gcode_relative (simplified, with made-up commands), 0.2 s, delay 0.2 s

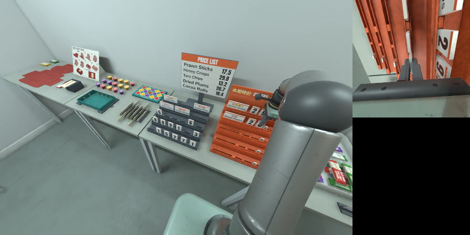R 588 -71 189, 0 0 -100, 100 0 0, 5. Base. Camera 5 183 684, 62 29 -73, 42 -91 0

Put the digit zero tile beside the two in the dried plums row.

G91 G1 X0.0 Y0.0 Z0.0 A0.0 B0.0 C0.0 S21.8
